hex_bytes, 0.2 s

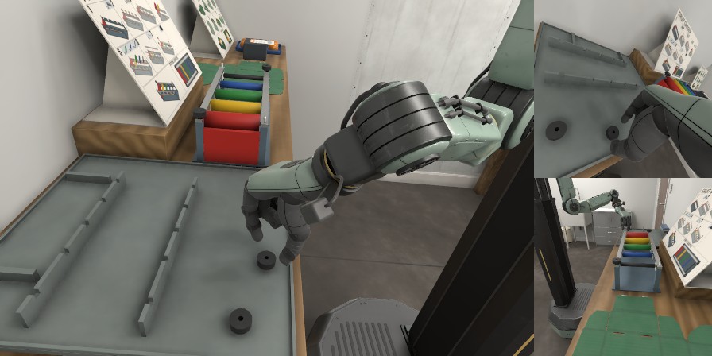R 34 352 355, 0 100 0, -70 0 72, 24, tips 19 26 149, 19 86 150, 8 52 89, -13 48 80. Base. Camera 1268, 4 55 83, 100 -8 0

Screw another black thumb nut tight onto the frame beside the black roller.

82F80F8E6800800800CA9800800800800800800800800800800800800800800800
